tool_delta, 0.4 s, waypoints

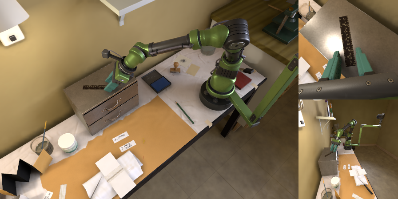R -163 711 576, -60 80 0, 0 0 100, 35. Camera 921, 0 82 58, 100 0 0

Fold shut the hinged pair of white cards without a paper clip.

R516485467504499485540
